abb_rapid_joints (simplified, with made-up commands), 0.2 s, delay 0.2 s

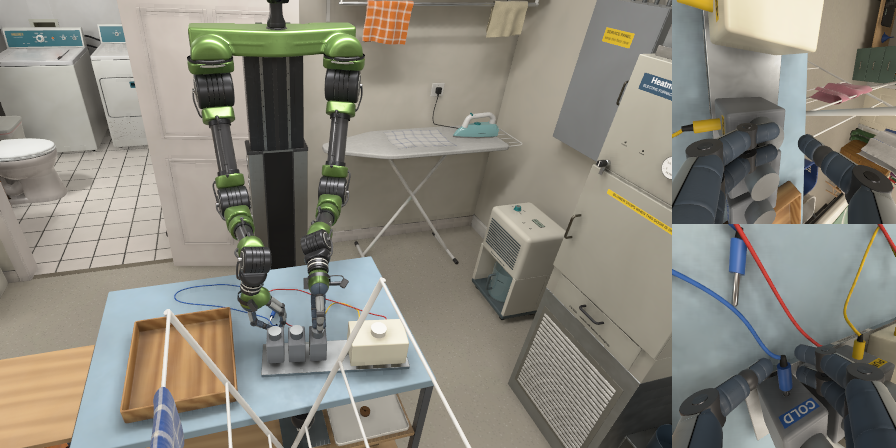R joints -7 26 72 -13 -97 -73, 651 -119 917, 17 45 -87, 13 87 48, 21, tips 0 -19 145, 12 19 147, -12 18 147. L joints -22 22 76 -29 -26 -149, 747 -6 988, 57 -9 -82, 81 -13 57, 18, tips 0 22 145, 12 -13 143, -12 -13 143. Torso joints 711. Base. Camera 1575 -203 1889, -80 23 -55, 25 97 4
T_ROB_R: MoveAbsJ [-6.5,26.4,71.8,-12.5,-96.8,-73.1], v10, fine, tool0;
T_ROB_R: g_MoveTo 20.9;
T_ROB_R: Set_thumb [0.0,-19.5,145.4];
T_ROB_R: Set_index [11.5,18.6,146.7];
T_ROB_R: Set_middle [-11.5,18.5,146.6];
T_ROB_L: MoveAbsJ [-22.2,22.3,75.7,-29.5,-26.4,-149.5], v10, fine, tool0;
T_ROB_L: g_MoveTo 17.9;
T_ROB_L: Set_thumb [0.0,22.2,145.3];
T_ROB_L: Set_index [11.5,-12.8,143.2];
T_ROB_L: Set_middle [-11.5,-12.9,143.3];
Set_torso [711.1];
Set_base [0.0,0.0,0.0];

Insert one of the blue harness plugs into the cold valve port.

T_ROB_R: MoveAbsJ [-6.5,26.4,72.0,-12.5,-96.8,-72.7], v10, fine, tool0;
T_ROB_R: g_MoveTo 10.4;
T_ROB_R: Set_thumb [0.0,-14.5,145.4];
T_ROB_R: Set_index [11.5,13.5,146.8];
T_ROB_R: Set_middle [-11.5,13.4,146.6];
T_ROB_L: MoveAbsJ [-22.1,22.4,74.2,-30.6,-25.7,-148.1], v40, fine, tool0;
T_ROB_L: g_MoveTo 35.1;
T_ROB_L: Set_thumb [0.0,22.8,145.8];
T_ROB_L: Set_index [11.5,-30.9,149.3];
T_ROB_L: Set_middle [-11.5,-31.0,149.4];
